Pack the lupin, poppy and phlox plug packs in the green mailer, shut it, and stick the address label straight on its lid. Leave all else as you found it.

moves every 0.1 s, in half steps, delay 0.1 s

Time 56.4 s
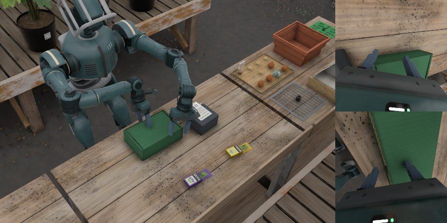C546 R478830552521594474559467426073e403771527 L518823530486594468409475468070e514783622

R496486505 L526484541484526479473
R495460506 L524484542484524479500
R495436503 L522484545484524479500
R492430493505506497500 L520486544483524477500
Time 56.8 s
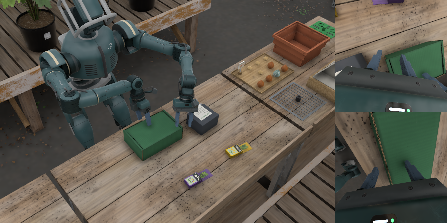C546 R478829553520595475559467426072e403770527 L523820538493591459402486486051e523784636

R492436482511510491460 L520490544484526476500
R489446464517516486460 L519490545485526477500
R486456449523518483460 L516490546484526479500
R484466439524520481460 L516492546484524479500
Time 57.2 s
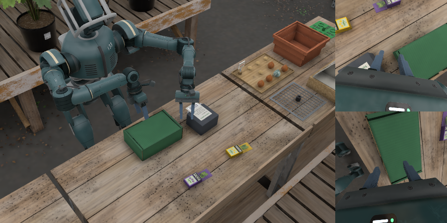C546 R476813549525595480552470420060e396766524 L528817549500585448400505507041e528785651

R484470436524522481460 L516494546485524477500
R482474435524522481460 L515494547485526477500
R484476433524522481467e435514484 L514496549484526479500
R484480433524522481500 L512496547484526479500
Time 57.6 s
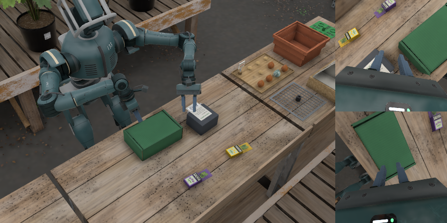C546 R472807536536593493535479409024e381769519 L531815559504578438406523524041e530787666

R484480433524522481500 L512498547483526477500
R484482436521520481500 L512500547484524479500
R486480440520518483500 L512502547484524479500
R488486456516514487500 L512502547484526479500
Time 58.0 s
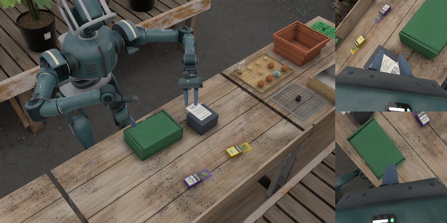C546 R469802522548588502518493402000e369773517 L533815569503569428417542537041e528789683

R494490471511510491500 L509506548484526479500
R498496487 L509508548483526477500
L511510546484526476500
R500500500 L509514545485528477500
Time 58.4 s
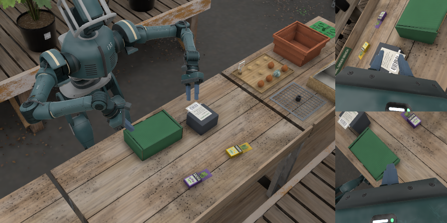C546 R467800515554584506510500401000e365775516 L536816579500560420433559544041e524789697

L509518542484526479500
L510518535486522480500
L509516526489518482500
L505512515494512489500
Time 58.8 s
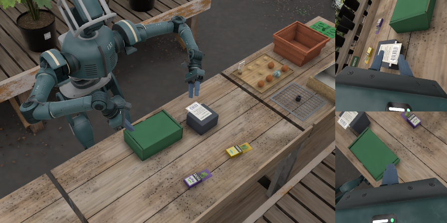C546 R467800515554584505510500401000e365775516 L538819588494551414452574547041e519788707

L502506507
L500502503498502499500
hold
hold
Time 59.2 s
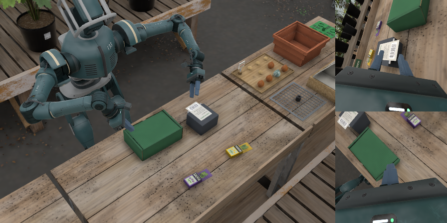C546 R467800515554584505510500401000e365775516 L539820591492548413458578547041e518787709

hold
L499508492
L497520482500500500503
L496532470
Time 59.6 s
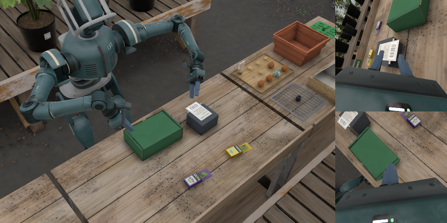C546 R467800515554584505510500401000e365775516 L539822590492548413458578547042e518788709

L494534461
L496528462
L498516469500500500460
L499500483502500501460
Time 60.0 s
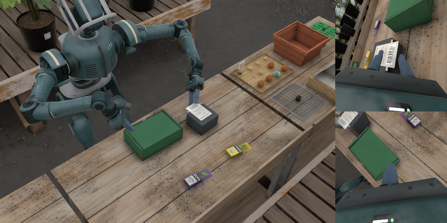C546 R467800515554584505510500401000e365775516 L538828582492548413458578547042e521792702

L501488493500500500463
L503484497
L507484495
L507492495
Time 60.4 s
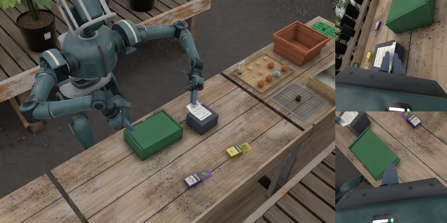C546 R467800515554584505510500401000e365775516 L537826581492548413458578547006e522792701

L503494497
hold
hold
hold
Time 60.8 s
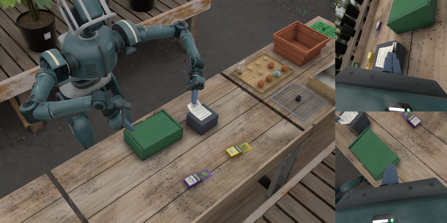C546 R467800515554584505510500401000e365775516 L538825580491548413458578547000e522792700

L501494498
L500484500
L499464504
L498446506
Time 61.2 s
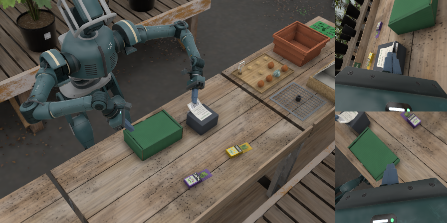C546 R467800515554584505510500401000e365775516 L538822580492548413458578547000e522792700

L487434500
L471430485
L449440464498502499500e512488476
L432456447498504499500
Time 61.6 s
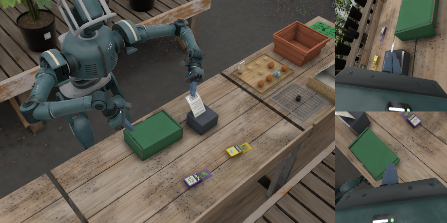C546 R467800515554584505510500401000e365775516 L534808578491548413458578547000e523789700

L420472437498504499500
L415484433498504499500
L414492431
L414498431498502499500
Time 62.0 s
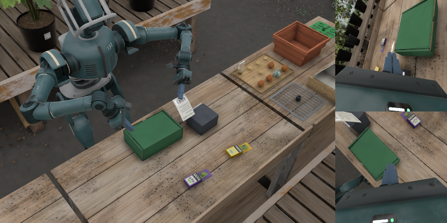C546 R467800515554584505510500401000e365775516 L517803565489547412461579547000e527789689

L413502433497504497500
L415504433
L417508434497504500500
L422510438497504500500e495514414
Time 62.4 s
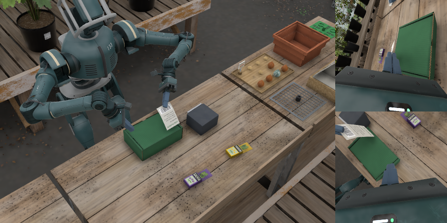C546 R467800515554584505510500401000e365775516 L498804550487546412463580547000e529791671

L440508453498502499500e494506434
L461504469
L483502486
hold
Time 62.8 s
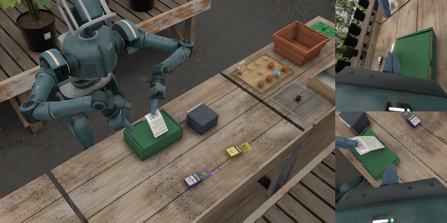C546 R467800515554584505510500401000e365775516 L487805542486545412464581547000e528793656

hold
R515508510 L498512506500502500500
R533516520 L495524509
R552528532 L491534513
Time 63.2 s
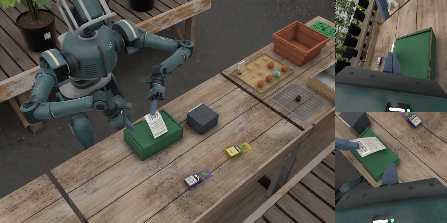C546 R469801516554584506510500401000e366775516 L486807542486545412465581547000e528794656

R562534538 L488538516
R568538543500502500500 L486540520
R571538543 L489540519
R573538544 L490542515
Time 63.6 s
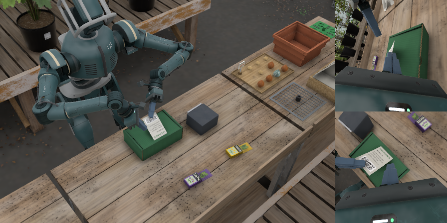C546 R480807523554584505510500400000e377777517 L484814545485545412465581547000e528799659

R567538542 L491542511
R552542532 L493540508
R533546520 L496534505
R515550510500502500500 L499522502
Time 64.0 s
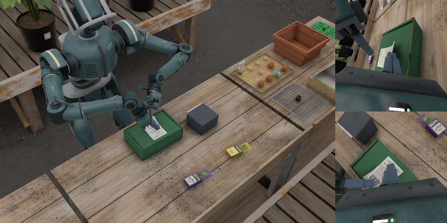C546 R495817532554584505509500400000e390780520 L482823548485545412465581547000e526804661

R505548504e503518500
R500540500e500512500 L499504502500500500500
R498528499
R500516500
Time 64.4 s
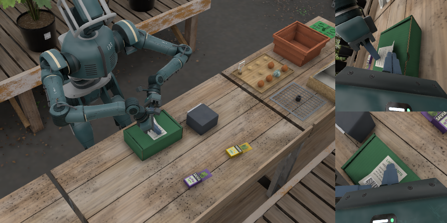C546 R496825533555584505509500400000e392783521 L482825548485545412465581547000e526806662

R498518499
hold
hold
R500514500 L500502500502500501517
R500510500
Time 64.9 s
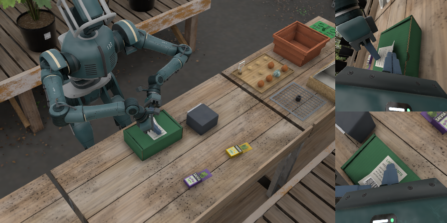C546 R496825533555583504509499400000e391784520 L482825548485544412465581546000e526806662

hold
L499500502
L497504503
L498502506
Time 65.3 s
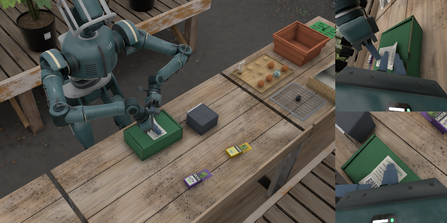C546 R496825533555583504509499400000e391783520 L482824548486544411465581546016e526806662

L497502510
L498500517
L498496533
L502490547501500498503
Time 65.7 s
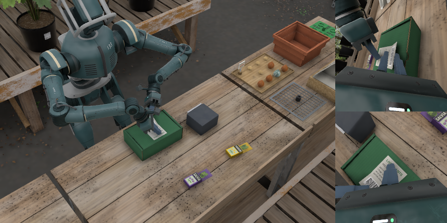C546 R496825533555583504509499400000e391784521 L481824549485544411465581546017e526806663

L514480557500500500503e507466559
R500508500 L529472559502500501513e507458572
R499500502 L543466558500494506500e500458577
R495494506 L552466550502486510519
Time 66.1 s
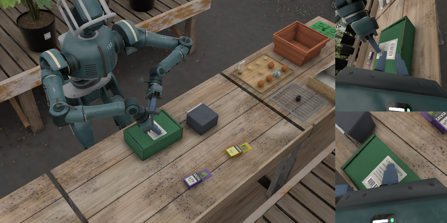C546 R496825533555583504509499400000e391784521 L484820561486545412464581547029e527800676

R478492529 L558468540503478515500
R465494544 L559468532503474521520
R470508538 L559472530502470523500
R486518517 L562472527503470521519
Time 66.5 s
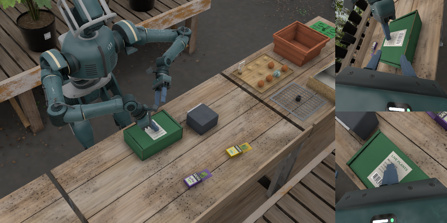C546 R492824539554584504509500400000e389782520 L496813570494545411449575542057e526794689

R496516505 L563472528503470521500
L562472529503470521509
L556476527503472521500
L548480520501476517500
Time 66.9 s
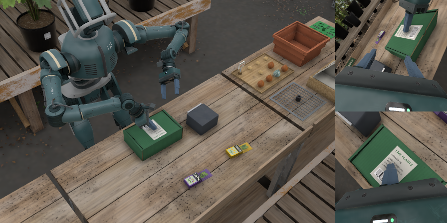C546 R490826541555583504509499400000e387783519 L509807576506547412430565530080e524790697

R499500502 L534486513502484510500
R493494508 L518494507502492504500
R479492527
R466494542
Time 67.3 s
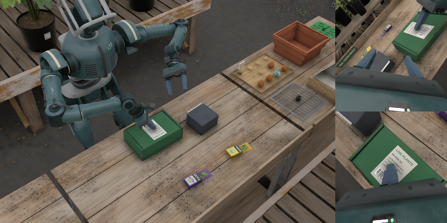C546 R490825541554584504509500400000e387783519 L516804580513549414421558522080e523788700

R473508535 L500500500500500500500
R488518516 L500500500
R496514505
R499510502
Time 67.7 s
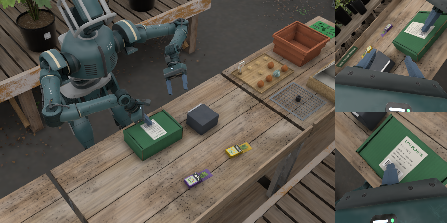C546 R485826548555584504509499400000e384783518 L517804580513549414421558521080e523788700

hold
R499508502
R499496502
R497482500
R486458498
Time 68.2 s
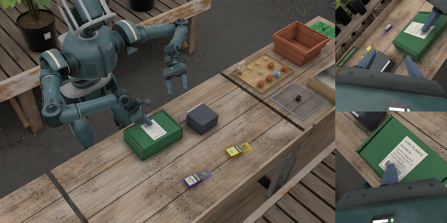C546 R485826548554584504508500400000e384783518 L517804580513549414421558521080e523788700

R467444493500500500524e468470494
R443440480e444466491
R425444465500500500540
R416446457502498501540
